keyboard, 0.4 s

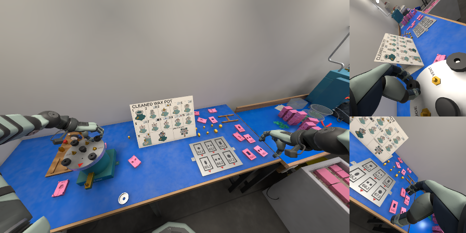R 394 424 275, 1 100 0, -9 0 100, 65, tips 13 1 105, 20 78 106, 6 78 106, -8 34 56. L -411 495 378, 0 100 0, -82 0 -57, 23, tips 17 -21 104, 19 -57 105, 5 -57 105, -8 -34 50. Base. Camera 1501, 0 67 74, 100 0 0

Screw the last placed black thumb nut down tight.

L> e2 x15 thumb -3 0 0 ring 0 -1 -1
